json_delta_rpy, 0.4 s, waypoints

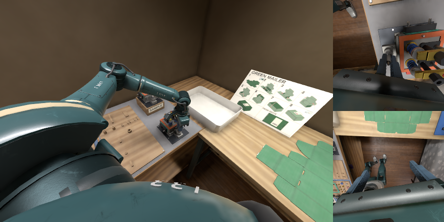R 367 -310 493, 0 0 -100, 0 -100 0, 110. L 470 248 72, 0 0 -100, 59 81 0, 11. Base. Head 38 42. Camera 95 52 582, 59 46 -67, 62 -79 0

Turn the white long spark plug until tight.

{"right": {"position": {"x": 0.5, "y": -0.3, "z": 0.1}}, "left": {"position": {"x": 0.5, "y": -0.7, "z": -0.3}, "rotation": {"roll": 0.0, "pitch": 0.0, "yaw": 0.3}, "grip": 0.24}, "base": {"forward": 0.3, "left": -0.1, "turn_left": 0.0}, "head": {"pan": -0.1, "tilt": 0.0}}
